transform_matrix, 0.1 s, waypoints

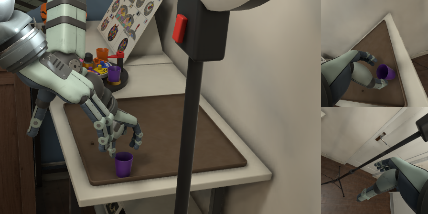R 425 -368 356, 0 0 -100, 100 0 0, 81, tips 13 -10 103, 18 89 104, 3 90 105, -11 90 102. L 438 72 77, 0 0 -100, -63 -78 0, 53, tips 13 -7 104, 20 -72 105, 5 -72 105, -8 -34 55. Base. Camera 583 -974 707, -6 90 -44, 99 9 6
right matrix: 0.000 1.000 -0.001 0.425 1.000 0.000 0.002 -0.368 0.002 -0.001 -1.000 0.356; gripper: 0.081; thumb: 0.013 -0.010 0.103; index: 0.018 0.089 0.104; middle: 0.003 0.090 0.105; ring: -0.011 0.090 0.102
left matrix: 0.779 -0.627 0.002 0.438 -0.627 -0.779 0.004 0.072 -0.001 -0.005 -1.000 0.077; gripper: 0.053; thumb: 0.013 -0.007 0.104; index: 0.020 -0.072 0.105; middle: 0.005 -0.072 0.105; ring: -0.008 -0.034 0.055
base: 0.000 0.000 0.000

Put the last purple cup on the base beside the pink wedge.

right matrix: 0.000 1.000 -0.001 0.426 1.000 0.000 0.001 -0.368 0.001 -0.001 -1.000 0.356
left matrix: 0.779 -0.627 0.002 0.439 -0.627 -0.779 0.005 0.074 -0.002 -0.006 -1.000 0.076
